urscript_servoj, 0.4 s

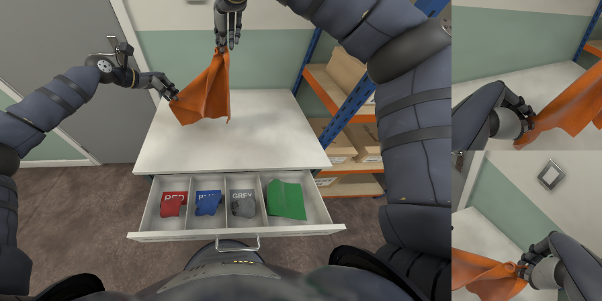R joints 109 20 -78 80 68 -85 53, 638 -42 1148, 14 1 -99, 98 10 14, 0, tips 17 42 125, 23 57 127, 5 53 126, -12 47 122, -27 49 109. L joints 82 44 -74 76 109 -50 24, 661 138 984, -16 -66 -73, -97 24 0, 0, tips 12 -40 125, 22 -53 126, 1 -53 126, -13 -47 122, -28 -49 109. Torso joints 605. Base. Head -5 52. Camera 125 -6 1309, 61 -5 -79, -9 -100 0
servoj([1.9014, 0.3570, -1.3615, 1.4024, 1.1834, -1.4759, 0.9292]) # right
rq_move(255) # right
set_thumb([0.017, 0.042, 0.125]) # right
set_index([0.023, 0.057, 0.127]) # right
set_middle([0.005, 0.053, 0.126]) # right
set_ring([-0.012, 0.047, 0.122]) # right
set_little([-0.027, 0.049, 0.109]) # right
servoj([1.4263, 0.7700, -1.2941, 1.3265, 1.8984, -0.8761, 0.4144]) # left
rq_move(255) # left
set_thumb([0.012, -0.040, 0.125]) # left
set_index([0.022, -0.053, 0.126]) # left
set_middle([0.001, -0.053, 0.126]) # left
set_ring([-0.013, -0.047, 0.122]) # left
set_little([-0.028, -0.049, 0.109]) # left
set_torso([0.605])
set_base([0.000, 0.000, 0.0000])
set_head([-0.0876, 0.9069])

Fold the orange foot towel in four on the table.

servoj([1.9017, 0.3504, -1.3645, 1.3906, 1.1764, -1.4790, 0.9405]) # right
set_thumb([0.020, 0.079, 0.104]) # right
set_index([0.019, 0.034, 0.116]) # right
set_middle([0.004, 0.042, 0.121]) # right
servoj([1.4386, 0.7770, -1.2979, 1.3290, 1.8833, -0.8864, 0.4218]) # left
set_thumb([0.020, -0.079, 0.104]) # left
set_index([0.018, -0.031, 0.115]) # left
set_middle([0.005, -0.040, 0.119]) # left
set_ring([-0.012, -0.046, 0.122]) # left
set_base([0.000, 0.000, -0.0001])
set_head([-0.0860, 0.9070])
